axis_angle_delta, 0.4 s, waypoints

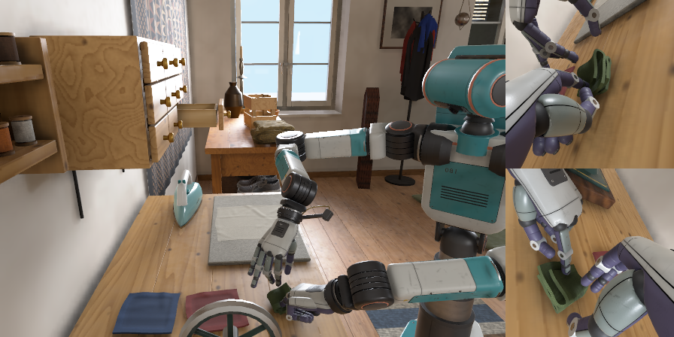R 564 -295 58, 1 0 -100, 100 9 1, 37, tips 16 15 122, 21 67 123, 4 68 123, -14 120 112, -32 109 94. L 615 -199 5, 10 -19 -98, 3 98 -19, 0, tips 33 -78 94, 29 -111 116, 5 -29 74, -8 -26 69, -19 -28 64. Camera 1149 123 570, -72 -62 -31, -65 76 0

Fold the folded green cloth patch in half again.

right position: 0.1 -0.2 0.1; rotation: 0.34 0.32 0.88 1.2; gripper: 3.7; thumb: 0.0 0.0 0.0; index: 0.0 0.0 0.0; ring: 0.0 0.0 0.0; little: 0.0 0.0 0.0
left position: 0.0 0.1 -0.3; rotation: 0.98 -0.13 -0.14 0.6; thumb: 0.0 0.0 0.0; index: 0.1 0.4 0.1; middle: 0.0 0.0 0.0; ring: 0.0 0.0 0.1; little: 0.1 -0.1 0.0
